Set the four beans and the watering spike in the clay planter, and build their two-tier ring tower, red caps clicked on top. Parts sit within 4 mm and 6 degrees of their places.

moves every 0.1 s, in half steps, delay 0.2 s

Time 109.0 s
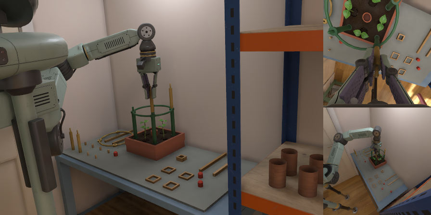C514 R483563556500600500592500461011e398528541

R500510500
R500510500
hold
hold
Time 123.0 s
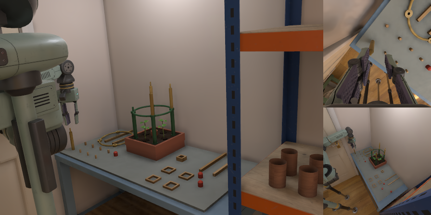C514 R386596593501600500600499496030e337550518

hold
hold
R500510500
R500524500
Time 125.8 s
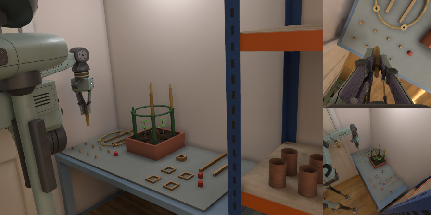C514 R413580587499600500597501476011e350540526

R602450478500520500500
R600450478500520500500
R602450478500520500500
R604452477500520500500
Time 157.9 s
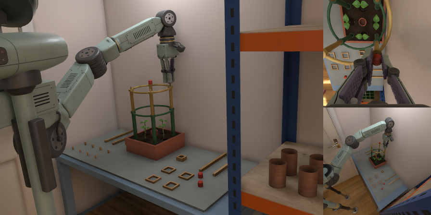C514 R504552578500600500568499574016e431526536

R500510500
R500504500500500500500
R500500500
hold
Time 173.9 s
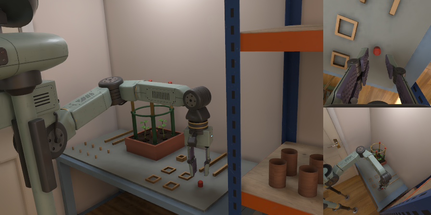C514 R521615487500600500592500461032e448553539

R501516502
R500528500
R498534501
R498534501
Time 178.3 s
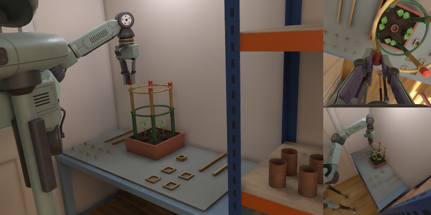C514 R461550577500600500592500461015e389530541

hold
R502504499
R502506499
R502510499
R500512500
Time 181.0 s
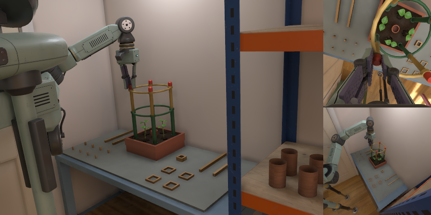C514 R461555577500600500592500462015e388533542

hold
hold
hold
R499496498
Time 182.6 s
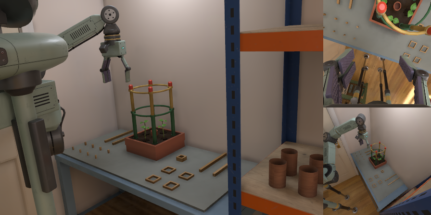C514 R450545554500600501592500462092e372526533

hold
hold
hold
hold
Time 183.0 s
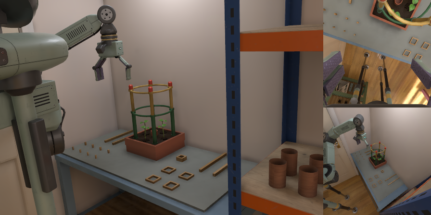C514 R448545552500600500592500462120e371526532

hold
hold
hold
hold
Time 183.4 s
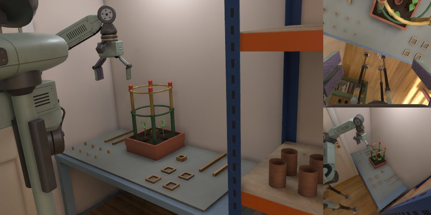C514 R448545552500600500592500462120e371526532

hold
hold
hold
hold
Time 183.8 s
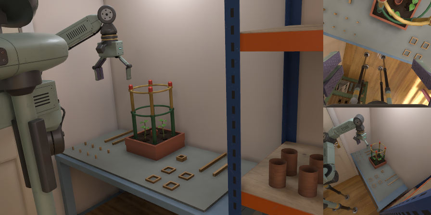C514 R448545552500600500592500462120e371526532

done
